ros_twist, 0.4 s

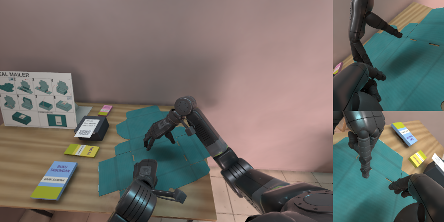R 421 -131 76, 0 0 -100, 9 100 0, 96, tips 15 -12 123, 21 106 124, 4 106 125, -13 107 122, -28 104 102. L 303 -58 64, 13 -4 -99, -93 34 -14, 72, tips 15 12 123, 15 -105 124, 6 -44 75, -10 -40 68, -21 -39 63. Base. Camera 76 -30 612, 69 -25 -68, -34 -94 0

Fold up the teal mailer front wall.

right_twist: {linear: {x: 0.000, y: 0.000, z: 0.000}, angular: {x: 0.00, y: 0.00, z: 0.00}}
right_gripper: {position: 0.096}
right_thumb: {thumb_x: 0.000, thumb_y: 0.000, thumb_z: 0.000}
right_index: {index_x: 0.000, index_y: 0.000, index_z: 0.000}
right_middle: {middle_x: 0.000, middle_y: 0.000, middle_z: 0.000}
right_ring: {ring_x: 0.000, ring_y: 0.000, ring_z: 0.000}
right_little: {little_x: 0.000, little_y: 0.000, little_z: 0.000}
left_twist: {linear: {x: -0.010, y: -0.001, z: -0.012}, angular: {x: 0.00, y: 0.00, z: 0.00}}
left_gripper: {position: 0.056}
left_thumb: {thumb_x: 0.000, thumb_y: -0.027, thumb_z: 0.005}
left_index: {index_x: 0.000, index_y: 0.043, index_z: -0.001}
left_middle: {middle_x: 0.000, middle_y: 0.000, middle_z: 0.000}
left_ring: {ring_x: 0.001, ring_y: 0.000, ring_z: -0.004}
left_little: {little_x: 0.002, little_y: 0.001, little_z: -0.001}
cmd_vel: {linear: {x: 0.000, y: 0.000}, angular: {z: 0.000}}
